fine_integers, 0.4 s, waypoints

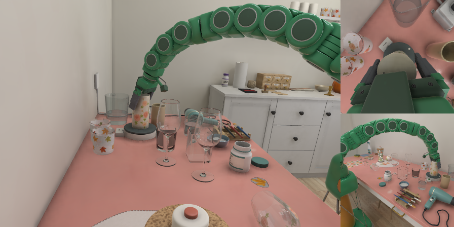R 767 -516 143, 31 -21 -93, -58 -82 0, 94. Camera 786 524 413, -15 -95 -28, -99 13 7
76682,-51577,14323,28408,-8998,5498,9400

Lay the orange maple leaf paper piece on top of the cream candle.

74093,-49789,19243,28565,-8823,5102,7800
